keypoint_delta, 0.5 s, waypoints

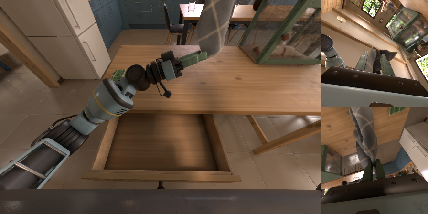R 166 -140 409, -13 78 61, -99 -15 -3, 10. L 122 164 333, 94 -30 16, -5 34 94, 37. Base. Head 0 52. Camera 1189, 0 79 62, 100 0 0

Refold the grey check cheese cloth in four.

R500500500495499500505500500 L521500500496493505496492505
